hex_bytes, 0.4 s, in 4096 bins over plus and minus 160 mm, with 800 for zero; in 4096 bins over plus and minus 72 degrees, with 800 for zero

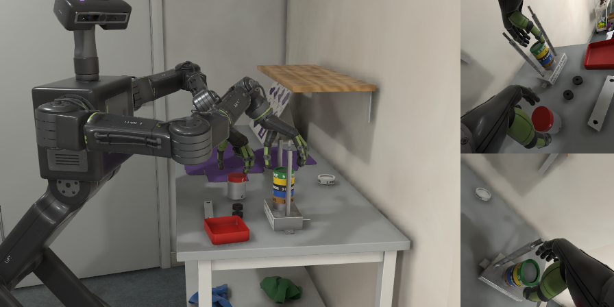R 148 387 1315, 3 99 -13, 99 -2 11, 71, tips 15 4 125, 21 90 125, 4 90 125, -12 91 122, -28 92 108. L 12 454 1483, 1 100 -1, -91 1 42, 68, tips 15 -5 124, 23 -88 126, 6 -88 125, -10 -40 66, -21 -39 59. Base. Camera 558, 0 27 96, 100 0 0

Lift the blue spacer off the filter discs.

84A7EFA1580280C80D4308008008008008008008008008008008008008008008008008008008008008004AE800800800800800800800800800800800800800800800800800800
